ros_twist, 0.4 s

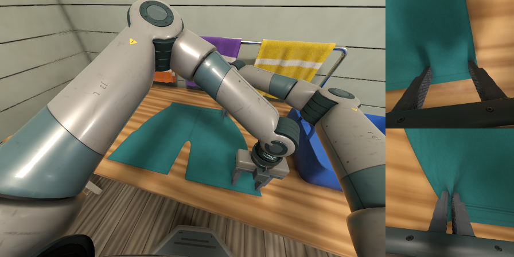R 743 -129 15, 7 -1 -100, 14 99 1, 9. L 340 -168 17, 0 0 -100, -15 -99 0, 72. Base. Head 5 45. Camera 136 6 491, 70 6 -71, 9 -100 0

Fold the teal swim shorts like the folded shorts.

right_twist: {linear: {x: 0.000, y: 0.000, z: 0.000}, angular: {x: 0.00, y: 0.00, z: 0.00}}
right_gripper: {position: 0.008}
left_twist: {linear: {x: -0.002, y: 0.000, z: -0.008}, angular: {x: 0.01, y: -0.02, z: 0.02}}
left_gripper: {position: 0.060}
cmd_vel: {linear: {x: 0.000, y: 0.000}, angular: {z: 0.000}}
head: {pan: 0.00, tilt: 0.00}
